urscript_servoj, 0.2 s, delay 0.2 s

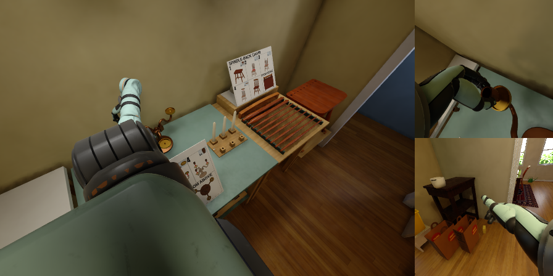R joints -28 44 44 99 55 -54 89, 277 -707 337, 74 6 -67, 8 -100 0, 0, tips 54 81 67, 19 68 88, 4 70 94. L joints 1 47 63 53 23 -120 129, 44 789 216, 2 -1 -100, 95 -32 3, 23, tips 13 -20 104, 20 -56 105, 6 -56 105. Torso joints 418. Base. Head 54 50. Camera 37 63 786, 37 52 -77, 81 -59 0
servoj([-0.4827, 0.7715, 0.7694, 1.7252, 0.9669, -0.9346, 1.5576]) # right
rq_move(255) # right
set_thumb([0.054, 0.081, 0.067]) # right
set_index([0.019, 0.068, 0.088]) # right
set_middle([0.004, 0.070, 0.094]) # right
servoj([0.0236, 0.8158, 1.0967, 0.9201, 0.4099, -2.0862, 2.2556]) # left
rq_move(182) # left
set_thumb([0.013, -0.020, 0.104]) # left
set_index([0.020, -0.056, 0.105]) # left
set_middle([0.006, -0.056, 0.105]) # left
set_torso([0.418])
set_base([0.000, 0.000, 0.0000])
set_head([0.9432, 0.8732])

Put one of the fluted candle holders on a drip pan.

servoj([0.0225, 0.8169, 1.0872, 0.9009, 0.4055, -2.0620, 2.2542]) # left
rq_move(229) # left
set_thumb([0.014, -0.033, 0.101]) # left
set_index([0.019, -0.050, 0.104]) # left
set_middle([0.005, -0.049, 0.102]) # left
set_base([0.000, 0.000, -0.0002])
set_head([0.9415, 0.8730])
